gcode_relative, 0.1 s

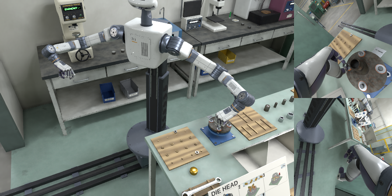R 440 -421 1018, 24 9 -97, -36 93 0, 22, tips 16 21 107, 17 72 108, 7 44 74, -10 40 66, -22 39 60. L 235 626 930, 0 0 -100, -65 76 0, 5, tips 16 -33 123, 16 -62 126, 7 -45 63, -10 -43 56, -22 -42 51. Base. Camera 1307 775 1906, -67 -41 -61, -52 85 -1

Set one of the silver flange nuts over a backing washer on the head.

T1 G91 G1 X0.0 Y0.0 Z0.0 A0.0 B0.0 C0.0 S22.0
T2 G91 G1 X0.0 Y0.0 Z-2.5 A0.0 B0.0 C0.0 S0.0
